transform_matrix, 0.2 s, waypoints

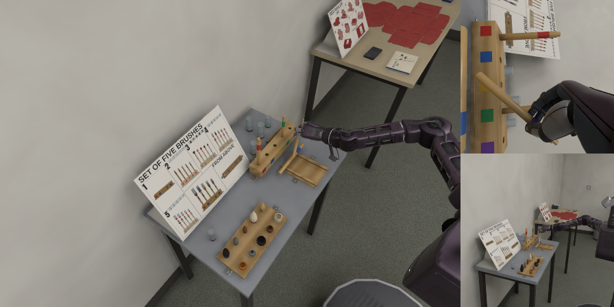R 677 -206 124, 73 -30 -61, 62 67 41, 7, tips 13 30 104, 20 49 105, 6 49 106, -8 35 47, -18 35 43. Base. Camera 212 546 1058, 49 -40 -77, -69 -72 -7
matrix: -0.288 0.619 0.731 0.677 0.679 0.670 -0.300 -0.206 -0.675 0.410 -0.613 0.124; gripper: 0.007; thumb: 0.013 0.030 0.104; index: 0.020 0.049 0.105; middle: 0.006 0.049 0.106; ring: -0.008 0.035 0.047; little: -0.018 0.035 0.043
base: 0.000 0.000 0.000

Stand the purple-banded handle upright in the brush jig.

matrix: -0.263 0.533 0.804 0.691 0.559 0.764 -0.323 -0.215 -0.786 0.364 -0.499 0.138; gripper: 0.000; thumb: 0.014 0.044 0.099; index: 0.019 0.042 0.103; middle: 0.005 0.042 0.102; little: -0.018 0.035 0.044
base: 0.000 0.001 0.000
